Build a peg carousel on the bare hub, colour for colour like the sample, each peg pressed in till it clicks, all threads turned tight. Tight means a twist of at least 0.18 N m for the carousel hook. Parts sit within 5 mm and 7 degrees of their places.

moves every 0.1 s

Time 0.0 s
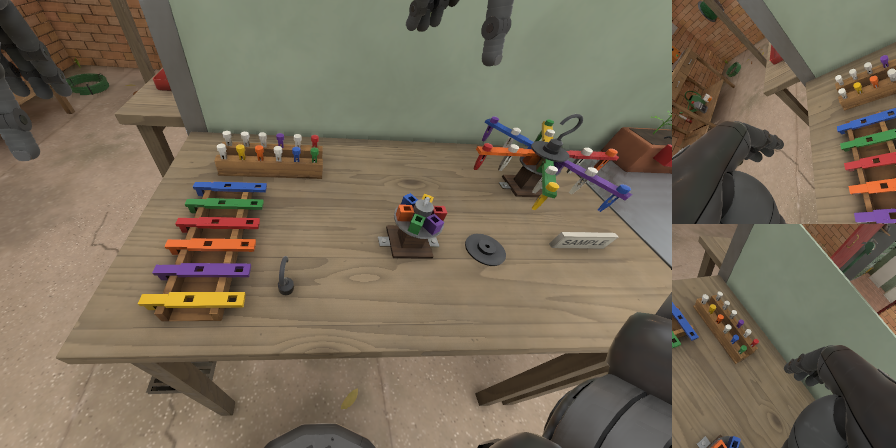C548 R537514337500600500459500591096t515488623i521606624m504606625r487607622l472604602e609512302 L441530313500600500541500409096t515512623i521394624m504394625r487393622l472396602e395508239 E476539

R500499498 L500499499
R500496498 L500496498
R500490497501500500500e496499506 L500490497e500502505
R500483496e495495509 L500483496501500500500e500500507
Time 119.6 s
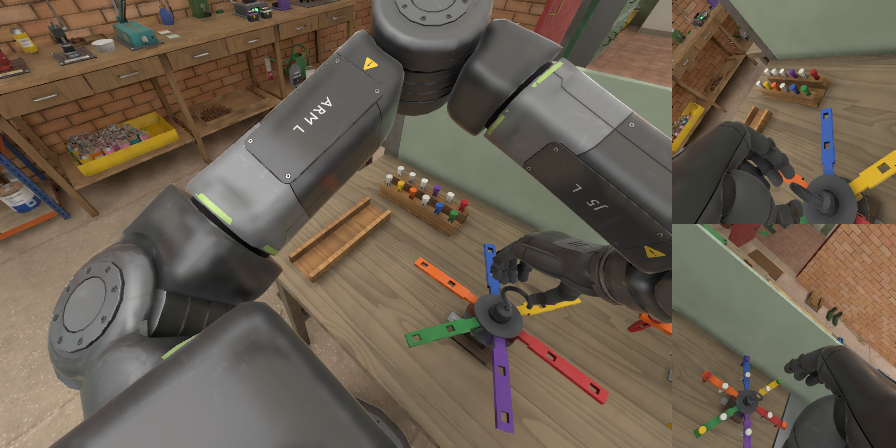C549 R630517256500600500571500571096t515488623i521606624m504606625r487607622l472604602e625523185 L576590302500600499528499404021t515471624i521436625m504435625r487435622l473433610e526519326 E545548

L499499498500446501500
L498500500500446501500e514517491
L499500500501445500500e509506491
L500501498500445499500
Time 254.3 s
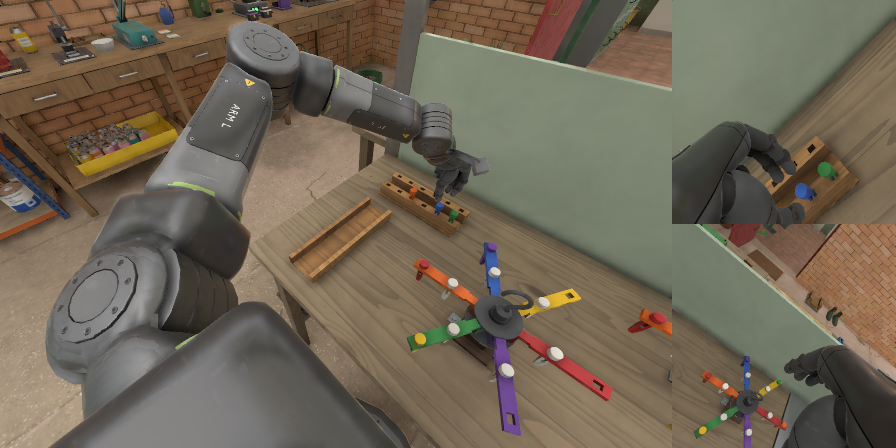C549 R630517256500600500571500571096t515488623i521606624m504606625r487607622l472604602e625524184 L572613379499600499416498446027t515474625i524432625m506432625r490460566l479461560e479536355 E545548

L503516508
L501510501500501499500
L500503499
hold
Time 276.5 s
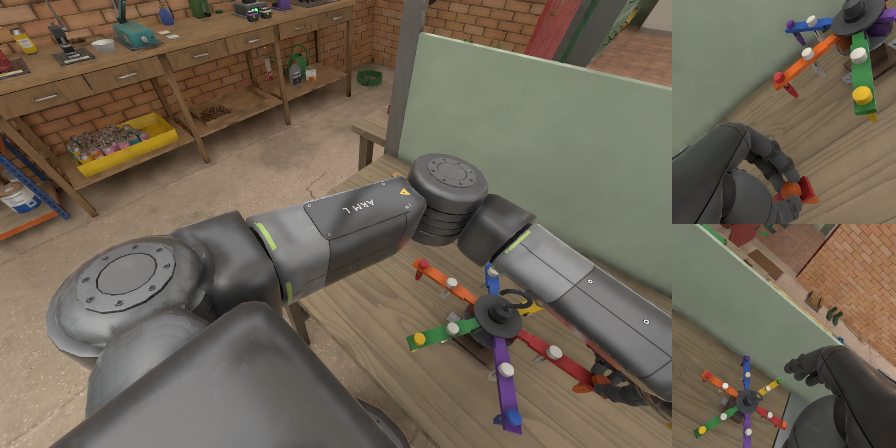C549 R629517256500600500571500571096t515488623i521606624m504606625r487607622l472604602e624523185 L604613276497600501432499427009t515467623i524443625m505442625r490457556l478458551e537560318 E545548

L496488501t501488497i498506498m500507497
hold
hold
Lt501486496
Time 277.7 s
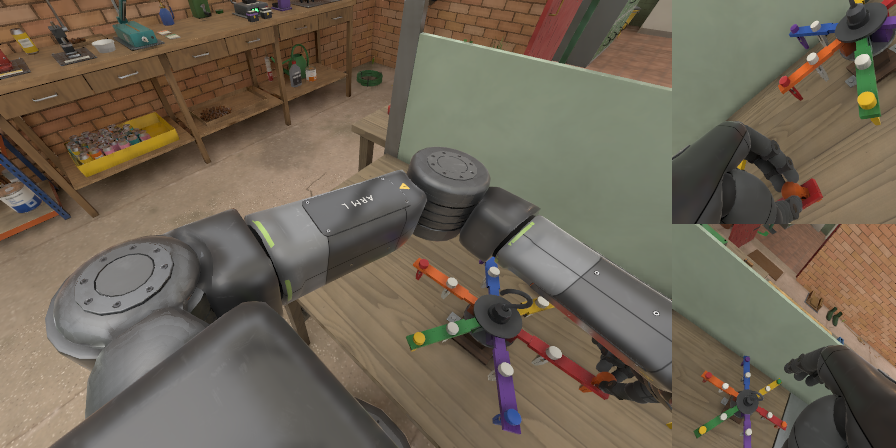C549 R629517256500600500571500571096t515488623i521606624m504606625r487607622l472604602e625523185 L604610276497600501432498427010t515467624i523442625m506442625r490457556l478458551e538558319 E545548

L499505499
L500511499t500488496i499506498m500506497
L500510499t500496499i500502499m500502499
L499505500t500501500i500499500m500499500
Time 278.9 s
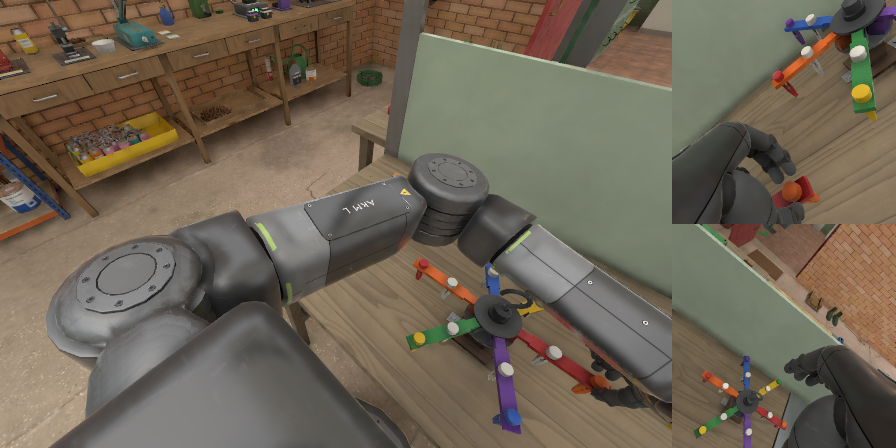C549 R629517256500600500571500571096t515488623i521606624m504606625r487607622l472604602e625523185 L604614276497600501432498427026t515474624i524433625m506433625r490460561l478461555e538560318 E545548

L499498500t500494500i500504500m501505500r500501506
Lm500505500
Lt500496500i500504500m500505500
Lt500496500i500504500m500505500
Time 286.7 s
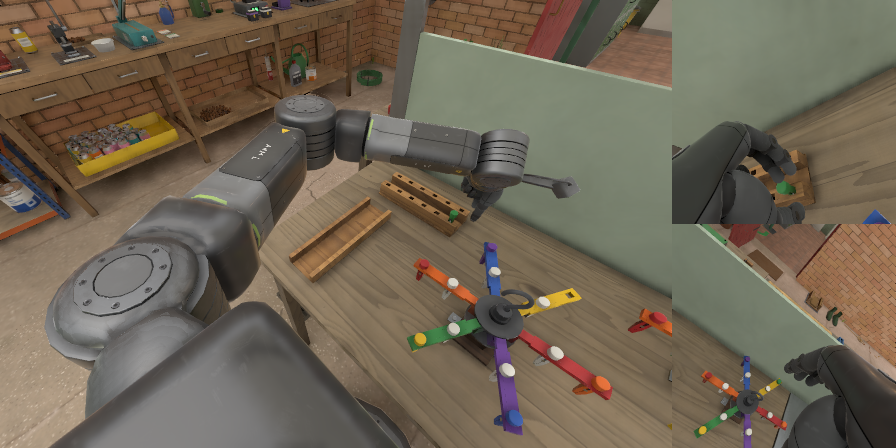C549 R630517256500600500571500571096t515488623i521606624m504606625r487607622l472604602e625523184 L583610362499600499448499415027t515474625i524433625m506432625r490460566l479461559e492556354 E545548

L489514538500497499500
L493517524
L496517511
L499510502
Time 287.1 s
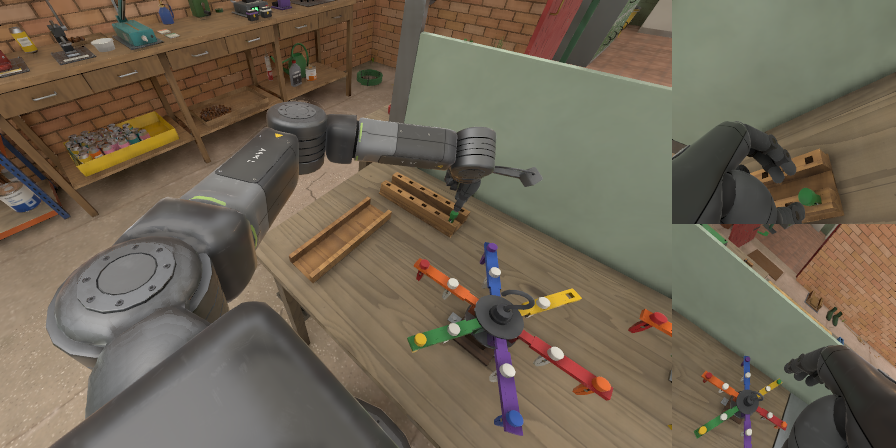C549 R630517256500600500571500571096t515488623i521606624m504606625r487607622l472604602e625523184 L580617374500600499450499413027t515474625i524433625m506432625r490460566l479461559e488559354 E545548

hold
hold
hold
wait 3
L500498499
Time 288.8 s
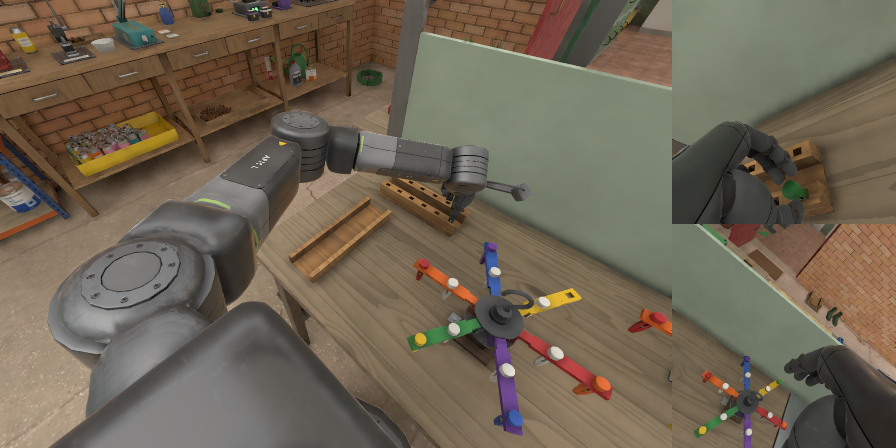C549 R630517256500600500571500571096t515488623i521606624m504606625r487607622l472604602e625523184 L580625373500600499450499413021t515471625i524435625m506435625r490460566l479461559e489563353 E545548

Lt500494500i500505500m500505500
Lt500495500i500505500m500505500
Lt500499500i500505500m500503500
Li500506500m500500499
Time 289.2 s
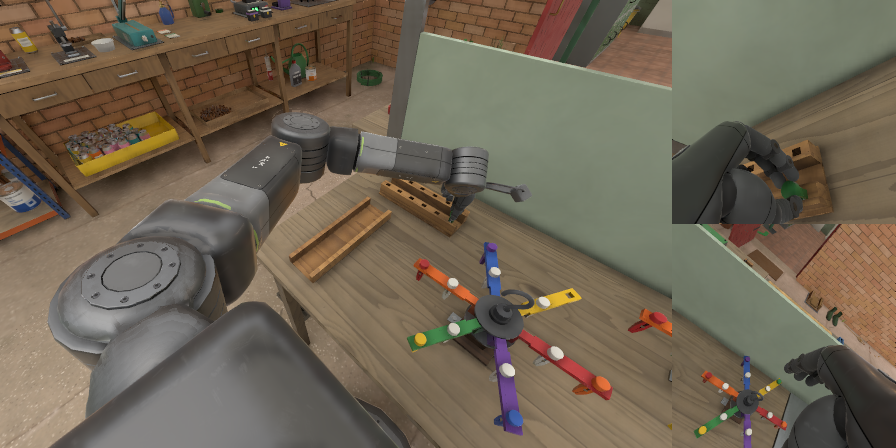C549 R630517256500600500571500571096t515488623i521606624m504606625r487607622l472604602e625523184 L580625373500600499450500413013t515467625i524441626m506439626r490460566l479461559e489563353 E545548

Lt500494498i499502499m500503498
L499498500t501488496i499502498m500505498r500500499l500500499
L499490500t501487496i499502498m500506498r500500497l501500497
L499480500i499504499
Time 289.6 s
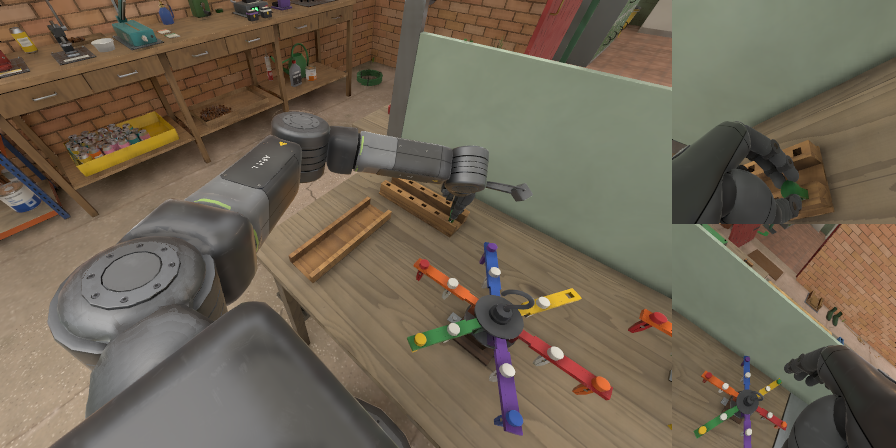C549 R630517256500600500571500571096t515488623i521606624m504606625r487607622l472604602e625523184 L580624373500600499450500413011t515465624i524441625m507439625r490460565l479461558e489563353 E545548

L499468500i499505499r500500497l501499497
L498460498501498500500r500500497l501500497
L499459492502490498500l500500498
L499466484502480495500r500500497l500500498
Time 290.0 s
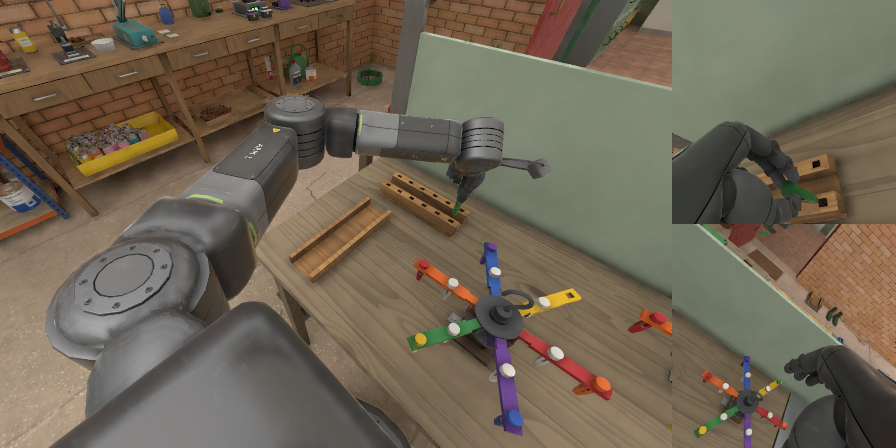C549 R630517256500600500571500571096t515488623i521606624m504606625r487607622l472604602e625523184 L580609372502600501456502410011t515465624i524441626m507439625r490460561l479461555e489556354 E545548

L499476477503470493500t501489497i499505498m499507498l500500498
L498485474503464491500t501488497i499506498r500499497l500499498
L499491472501461490500t501486496m499508497l500499498
L500492472500461489500e533492487
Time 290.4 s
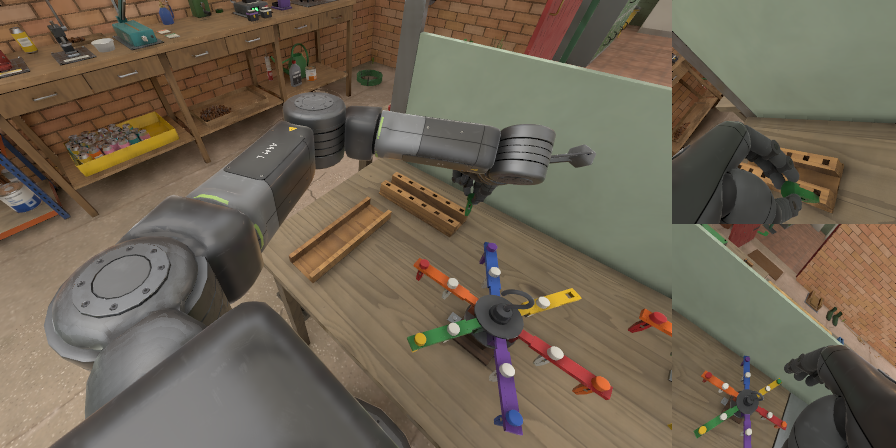C549 R630517256500600500571500571096t515488623i521606624m504606625r487607622l472604602e625523184 L580601362513599508505507400010t515465625i524442625m506439626r490459558l479460552e498555351 E545548

L501493473498461490500r499499499l500499499e535478485
L501492475497461490500e535473483
L503493476495460491500e532474481
L505493478493460491500i498506498r500499499l500499499e530473479
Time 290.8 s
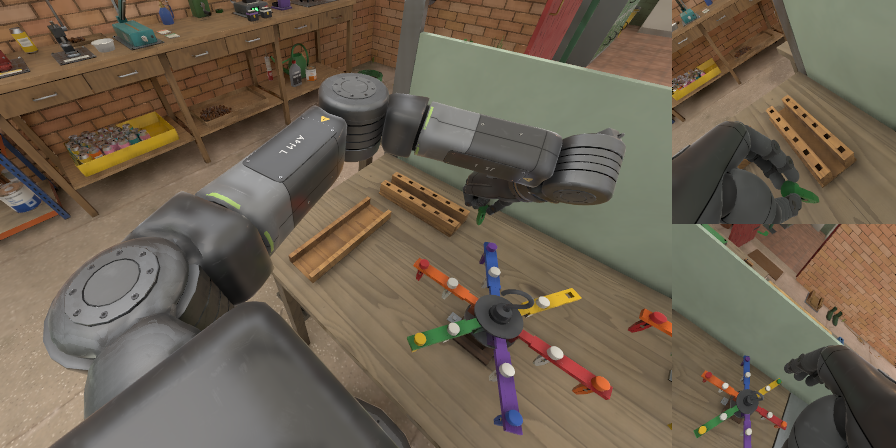C549 R630517256500600500571500571096t515488623i521606624m504606625r487607622l472604602e625523184 L582598351521597514560499420010t515465625i524442625m506439626r490459557l478459551e512545345 E545548

L506494479491461492500e528474478
Re500500500 L507494480490461493500e525476477
L508494481489461493500e523482478
L509493481489461493500e518495483
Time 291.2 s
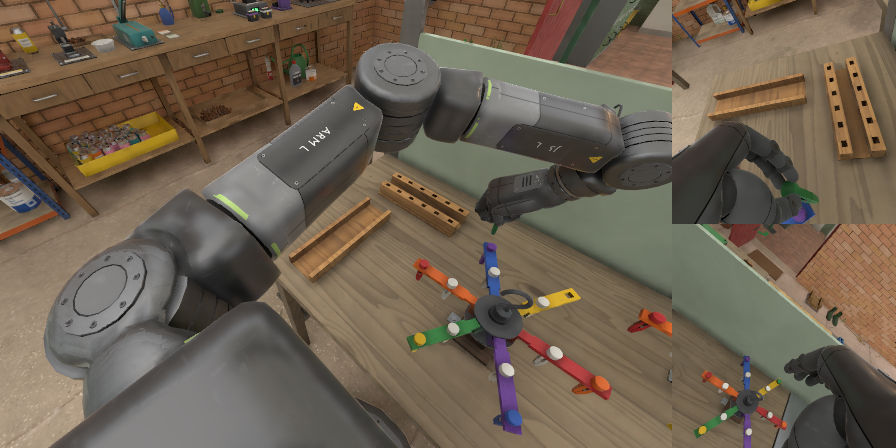C549 R630517256500600500571500571096t515488623i521606624m504606625r487607622l472604602e625524184 L586596343524596514593482468010t515465625i523441625m505439626r490458556l478458550e522535336 E545548

L509494481489461494500
L508495481488462494500
L508495482489462494500
L509494481489461495500
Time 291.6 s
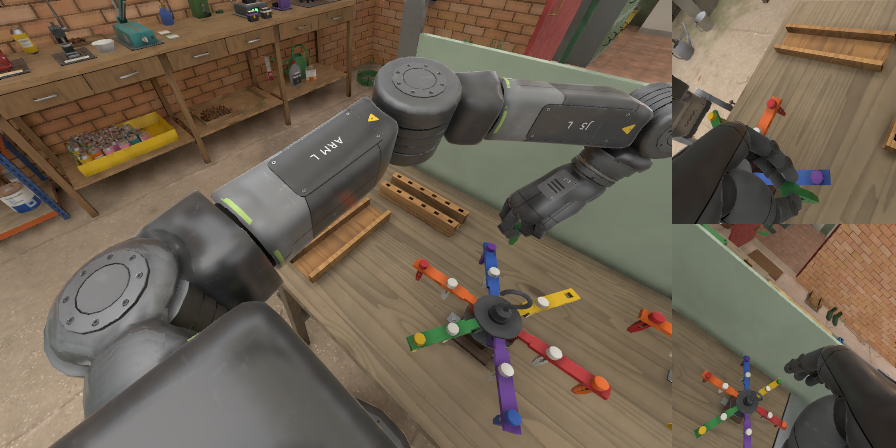C549 R629517256500600500571500571096t515488623i521606624m504606625r487607622l472604602e625524184 L590594334525596513592473527010t515465625i523441625m505439626r490458556l478458550e527538332 E545548

L510494481488461495500
L510495482489462496500
L512495483489462497500
L514496483489461499500
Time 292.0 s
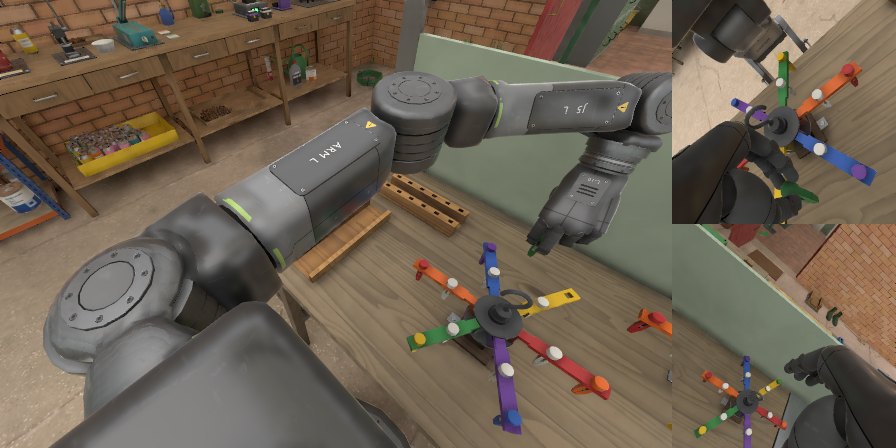C549 R629517256500600500571500571096t515488623i521606624m504606625r487607622l472604602e625523184 L596592326523597510560478577010t515465625i523441625m505439626r490458556l478458550e527542333 E545548

L516496484489461501500
L517497484489461502500
L519497485490461504500
L521497485491461506500
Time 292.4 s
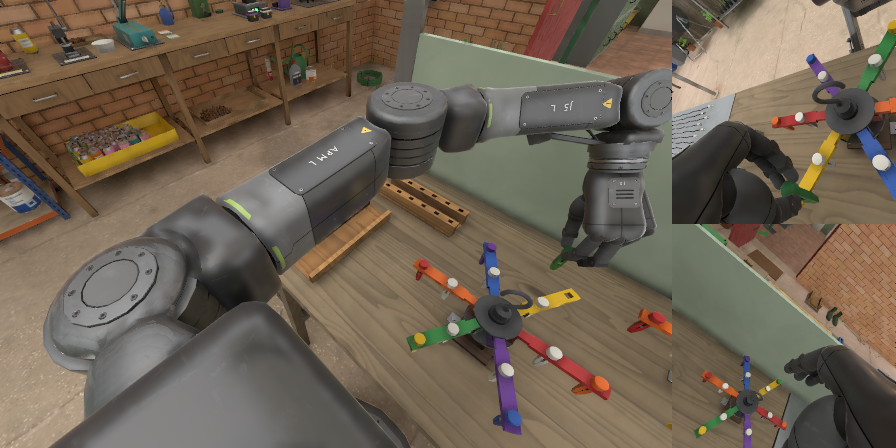C549 R630517256500600500571500571096t515488623i521606624m504606625r487607622l472604602e625523184 L603591319514599506506493600010t515465625i523441625m505439626r490458556l478458550e526545333 E545548

L522498485493462507500t500487496r500499500
L521500486494464507500
L516507489496471506500
L510514493498480504500
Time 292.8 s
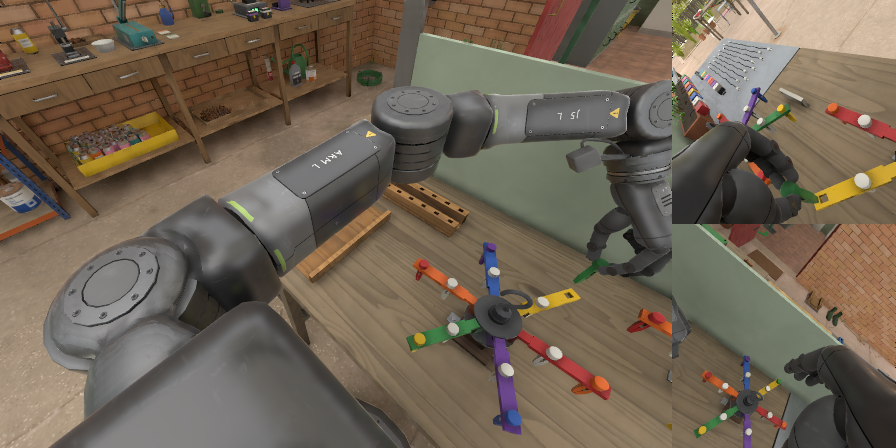C549 R629517256500600500571500571096t515488623i521606624m504606625r487607622l472604602e625524184 L612592313501600501456500590010t515465625i523441625m505439626r490457556l478458550e527546332 E545548

L504517497499490502500
L501515499
L499509500
L498503499
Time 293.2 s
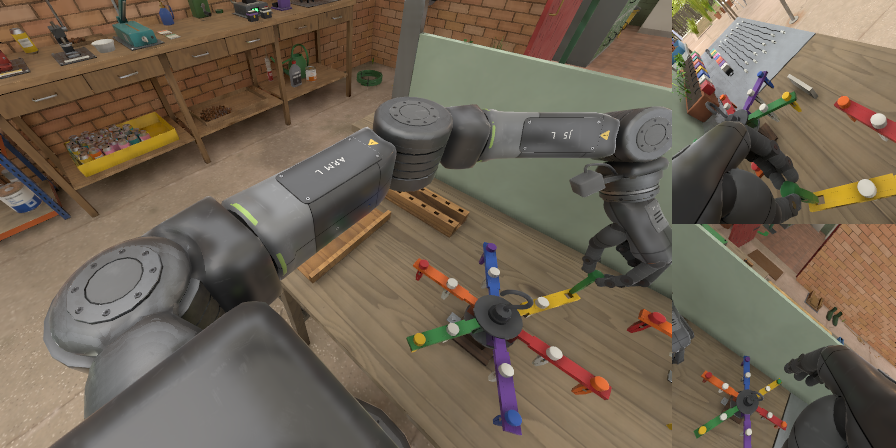C549 R629517256500600500571500571096t515488623i521606624m504606625r487607622l472604602e625523184 L614598312499600500448500586010t515465625i523441625m505439626r490457556l478458550e528549332 E545548

hold
hold
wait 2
L498499501
hold
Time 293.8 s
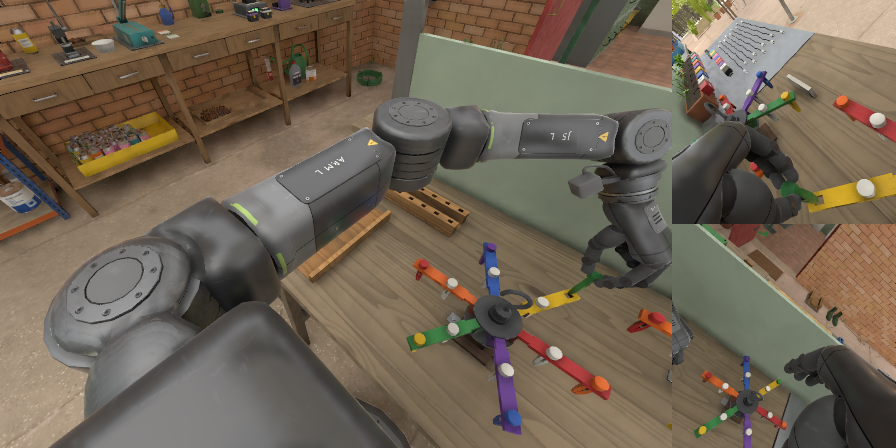C549 R629517256500600500571500571096t515488623i521606624m504606625r487607622l472604602e625523184 L614599312499600500449500586010t515465625i523441625m505439626r490457556l478458550e528549332 E545548

hold
hold
Lt500481493i499509496m500510495
Lt500480493i499510496m500511495
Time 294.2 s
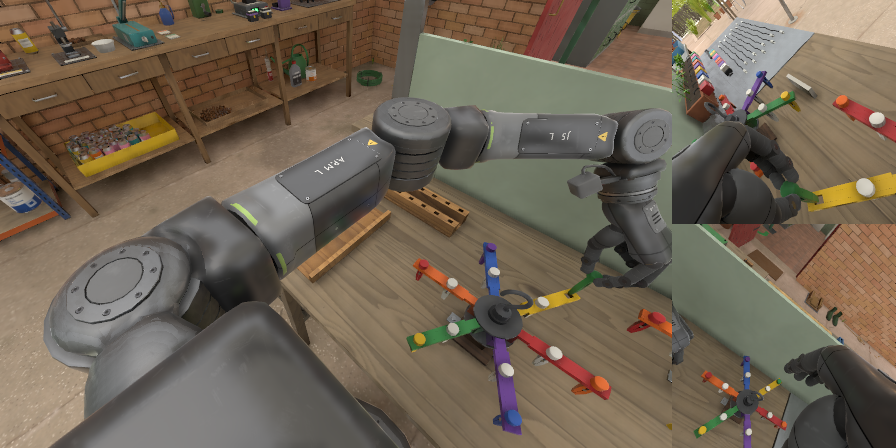C549 R629517256500600500571500571096t515488623i521606624m504606625r487607622l472604602e625523184 L614599312499600500449500586009t514465625i524442625m506439625r490457556l478458550e528549332 E545548

hold
Lt502480492i498508497
hold
hold
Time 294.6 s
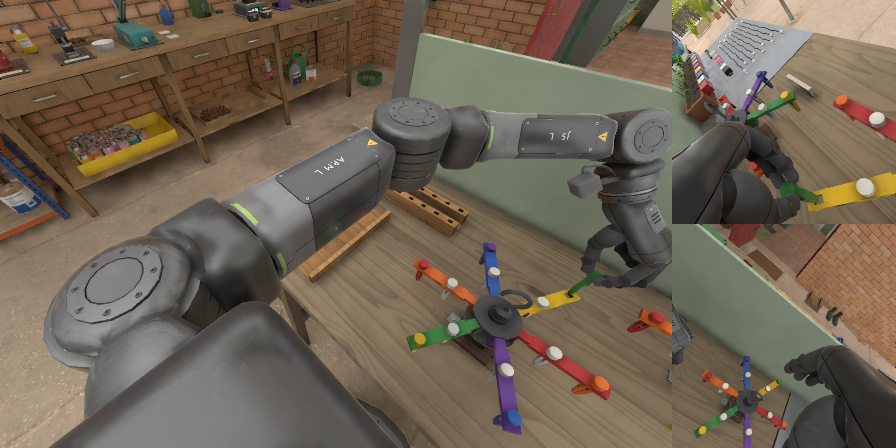C549 R629517256500600500571500571096t515488623i521606624m504606625r487607622l472604602e625523184 L614599312499600500449500586009t514465624i523443625m506439626r490457556l478458550e528549332 E545548

L497499499501495498500
L496500498502491497500
L495503499501494497500
L497507499
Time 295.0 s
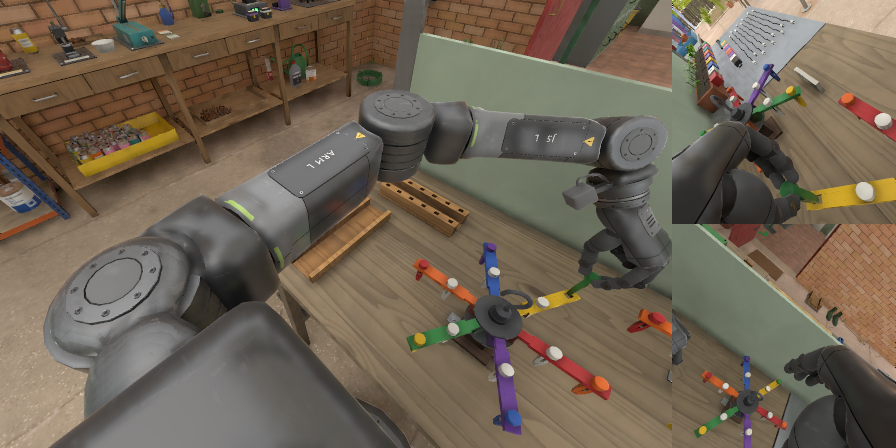C549 R629517256500600500571500571096t515488623i521606624m504606625r487607622l472604602e625523184 L613600312503600501442500581009t514465624i523443625m506439626r490457556l478458550e524548336 E545548

L499513500
L499517500
L499518500
L498518500
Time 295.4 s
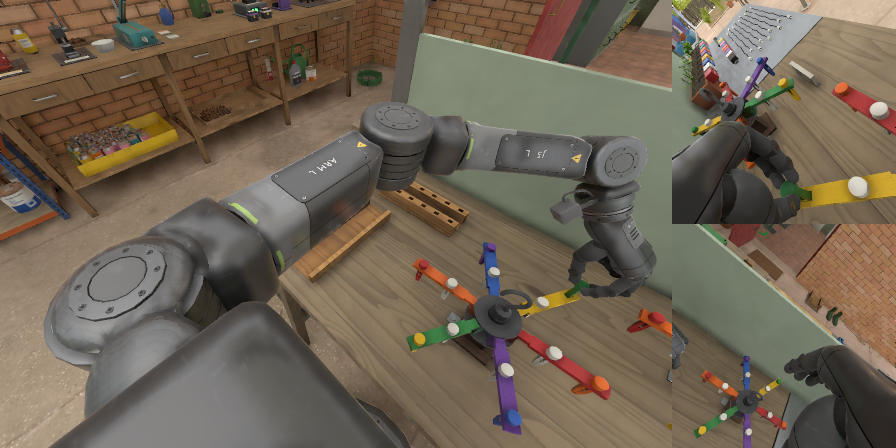C549 R630517256500600500571500571096t515488623i521606624m504606625r487607622l472604602e624524184 L613608312502600501442500581009t514465624i523443625m506439626r490457556l478458550e523552336 E545548

L498518500
L498518500
L499518500500500502500
L501517500499500503500
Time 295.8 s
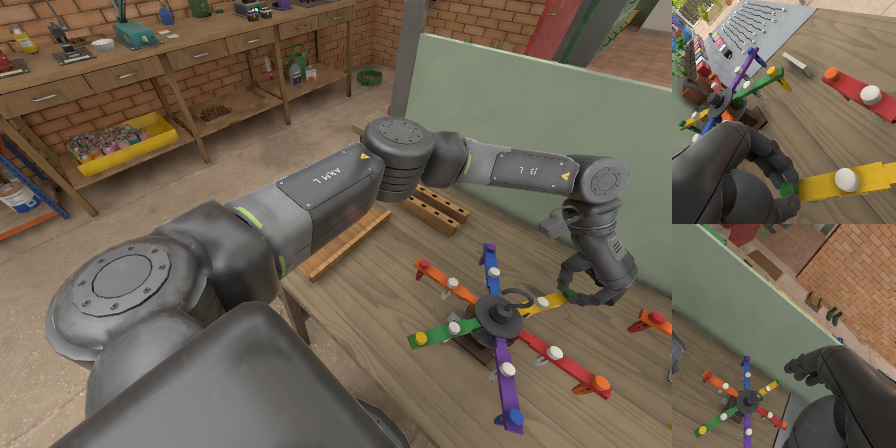C549 R629517256500600500571500571096t515488623i521606624m504606625r487607622l472604602e625524184 L613616312501600501442500581009t514465624i523443625m506439625r490457556l478458550e525557335 E545548

L501515500499500503500
L500514500500500503500
L499512500500500502500
Lt503478493
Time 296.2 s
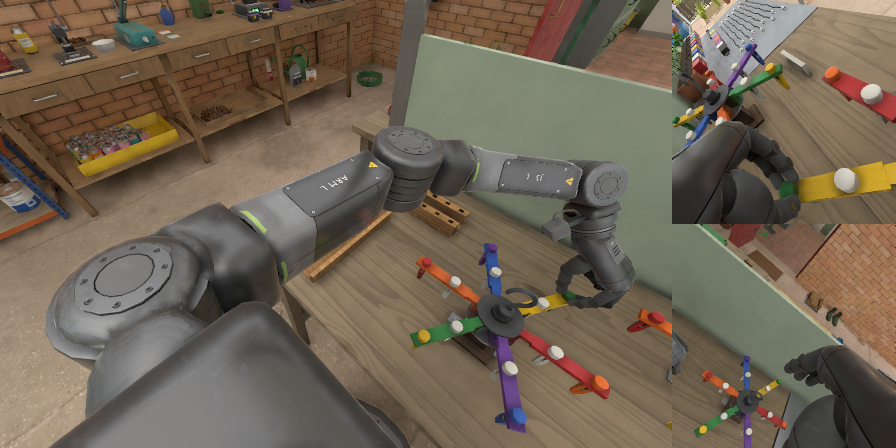C549 R630517256500600500571500571096t515488623i521606624m504606625r487607622l472604602e626524185 L615617312499600500441499581009t514466624i523443624m506440624r490457556l478458550e528558332 E545548

hold
L498510501
L496500501501500499500
L495488500502500496500
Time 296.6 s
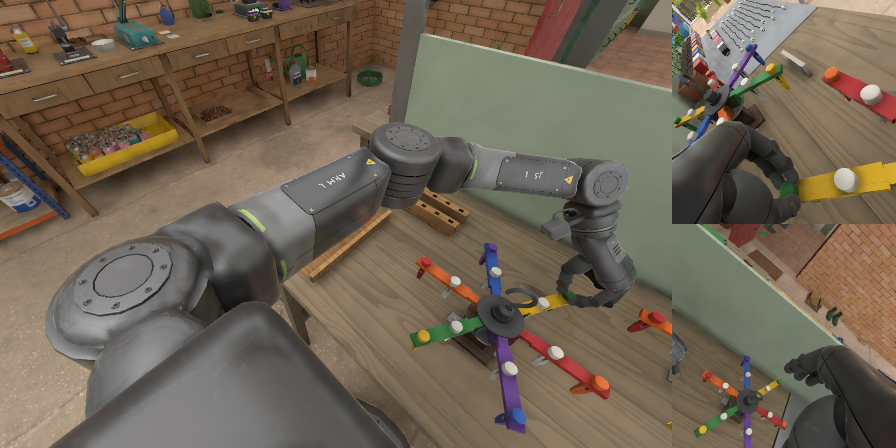C549 R630517256500600500571500571096t515488623i521606624m504606625r487607622l472604602e625524184 L614616312500600501441499581009t514465624i523443625m506439625r490457556l478458550e527558333 E545548

L495483500501500496500
L495481500
L497487499
hold
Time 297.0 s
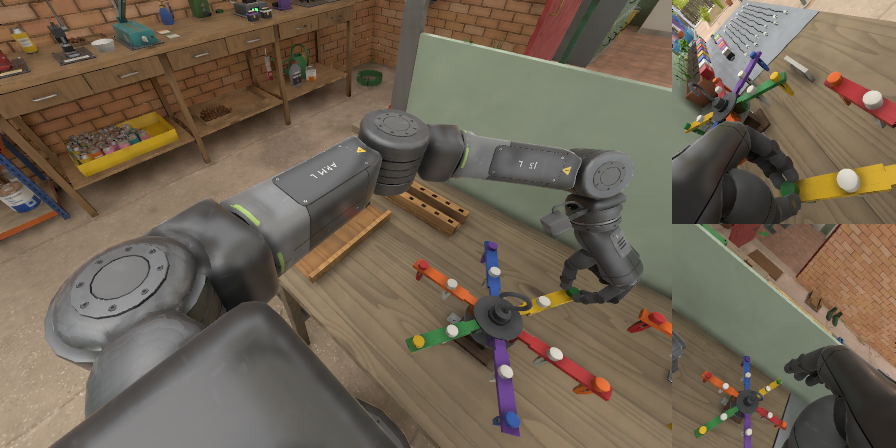C549 R629517256500600500571500571096t515488623i521606624m504606625r487607622l472604602e625523184 L612612312502600502442500581009t515465625i524442625m506439625r490457556l478458550e523555336 E545548

hold
hold
L500500501
L501504501t501484495i499507498m500508497
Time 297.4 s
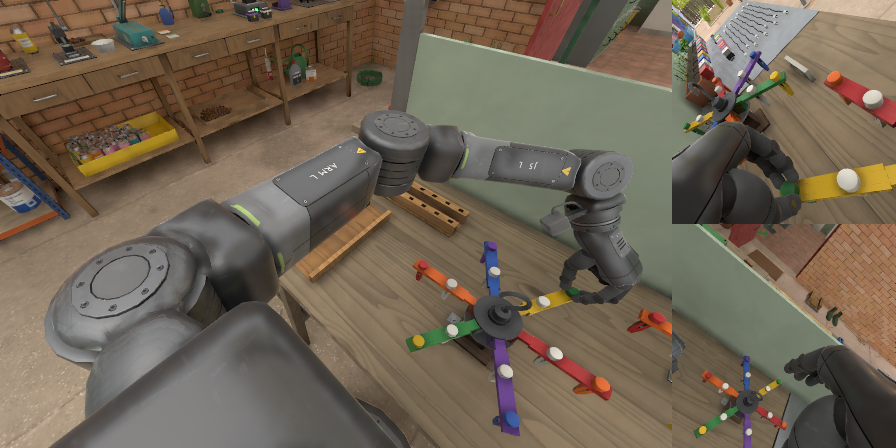C549 R630517256500600500571500571096t515488623i521606624m504606625r487607622l472604602e625524184 L613613312502600502442500581009t515465625i524442625m506439625r490457556l478458550e523555336 E545548

L501504501t500495498i500502499m500503499
L500503500t500501500i500499500m500499500
Lt500501500m500499500
L499497500t500501500i499498500m500498500
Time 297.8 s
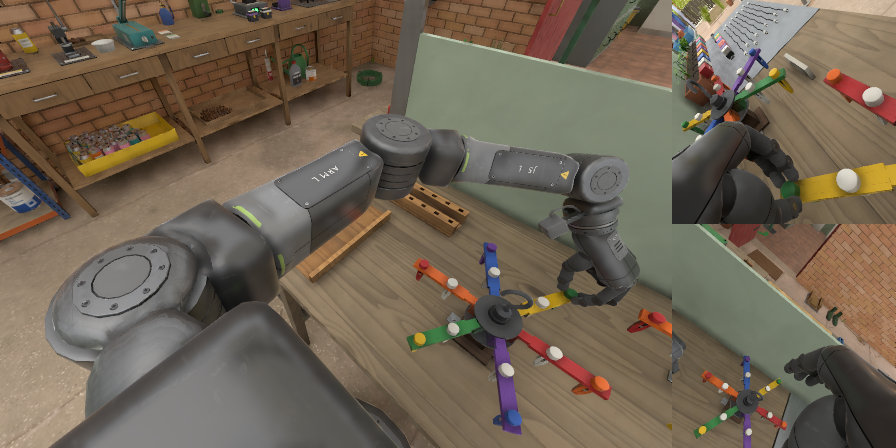C549 R630517256500600500571500571096t515488623i521606624m504606625r487607622l472604602e625524184 L613614312503600502441500581013t515467625i524441625m506438626r490457556l478458550e524556336 E545548

L498489500t500502500i500497500m500498500
L498481500t500506500i500494500m500495500r500501501l500501501
L495469499t500507499i500493500m500494499r500500503l501503503
L492458498m500497499r500501504l500501504
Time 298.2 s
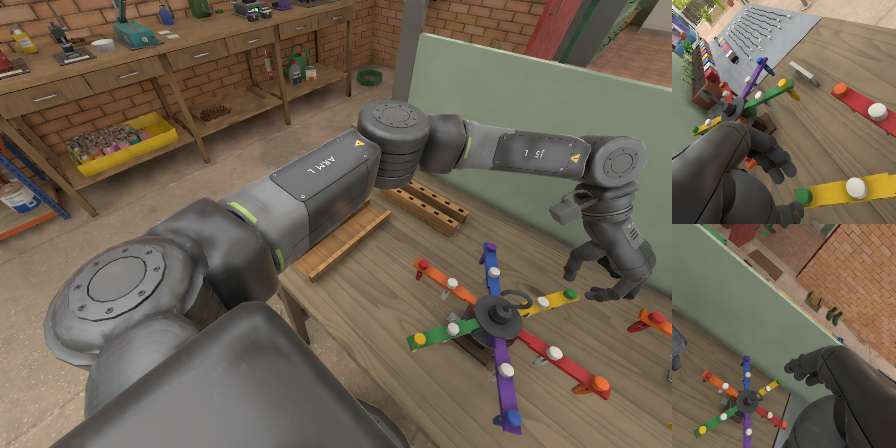C549 R629517256500600500571500571096t515488623i521606624m504606625r487607622l472604602e624524184 L612604312503600502441500581025t515473624i524434625m506432625r490458558l478460552e523552337 E545548

L489452498m500499500r500502507l501502504
L487450497l501501505
L487449498r500501505
L488449497r500500502l500499503
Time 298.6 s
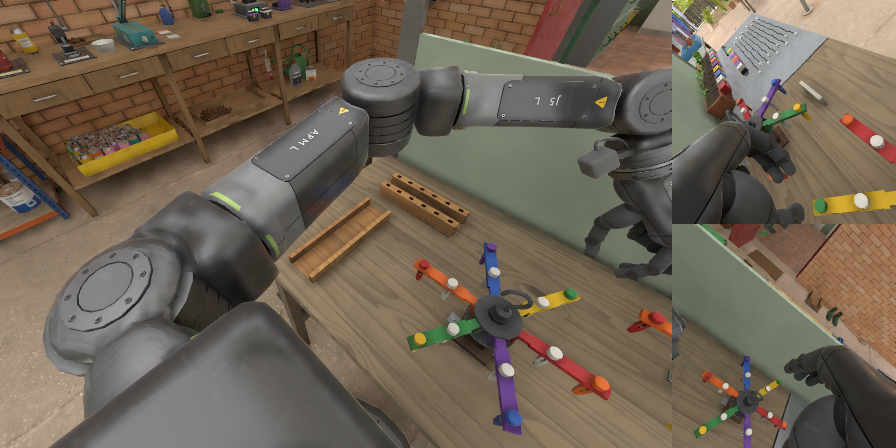C549 R629517256500600500571500571096t515488623i521606624m504606625r487607622l472604602e625523184 L608583311503600502441500581027t515475624i523433625m506432625r490460565l479461558e518540340 E545548

L488452497t500500501r500500502l500500502
L488457497r500500501
L490475498
L494492499
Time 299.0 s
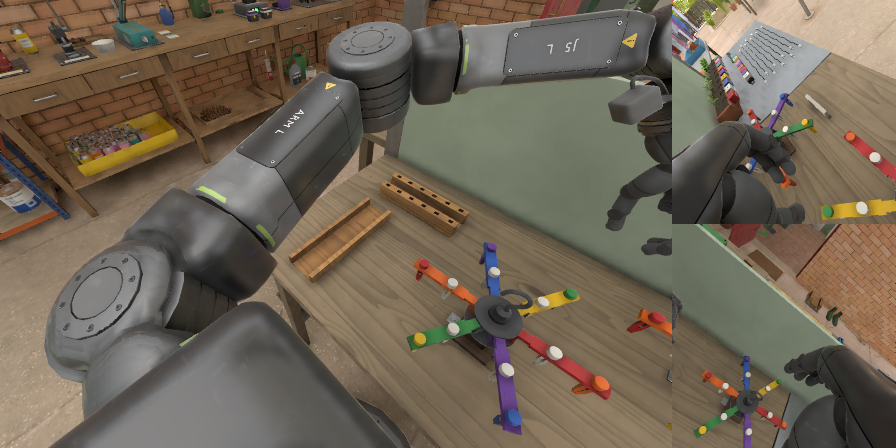C549 R630517256500600500571500571096t515488623i521606624m504606625r487607622l472604602e625524184 L604569310503600502441500581028t515475625i523433625m506432625r490460566l479461559e515531340 E545548

L496501500
hold
hold
hold
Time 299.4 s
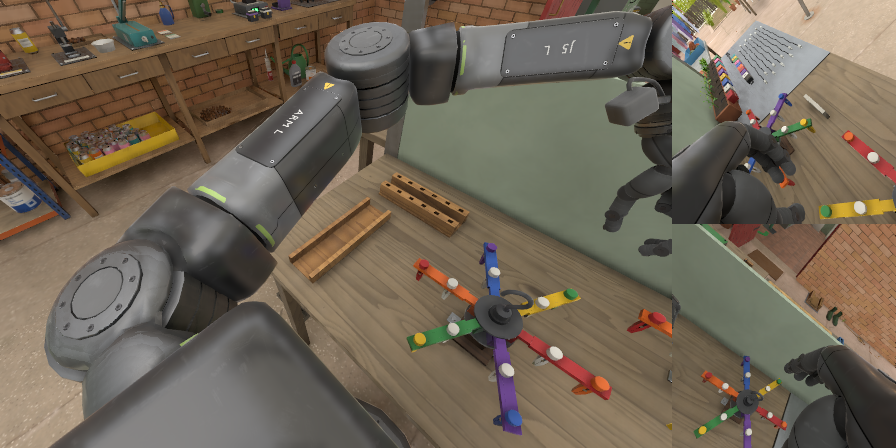C549 R630517256500600500571500571096t515488623i521606624m504606625r487607622l472604602e625524184 L603569310503600502441500581027t515475625i523433625m506432625r490460566l479461560e515531341 E545548

hold
hold
hold
L499499500
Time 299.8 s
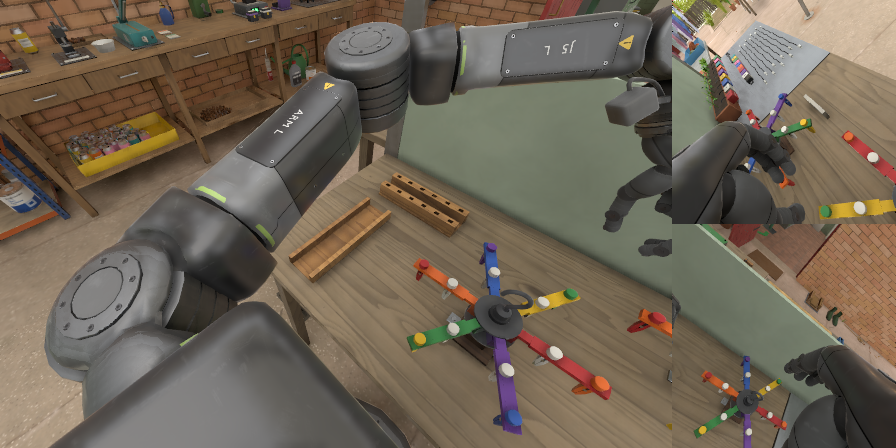C549 R630517256500600500571500571096t515488623i521606624m504606625r487607622l472604602e625524184 L603569310503600502441500581027t515475625i523433625m506432625r490460566l479461560e515531341 E545548

hold
hold
hold
hold
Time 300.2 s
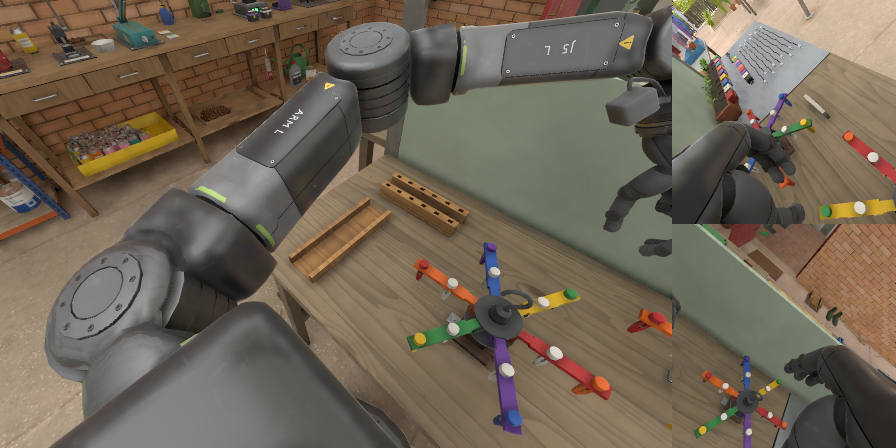C549 R630517256500600500571500571096t515488623i521606624m504606625r487607622l472604602e625524184 L604569309503600502441500581027t515475625i523433625m506432625r490460566l479461560e515531341 E545548

done
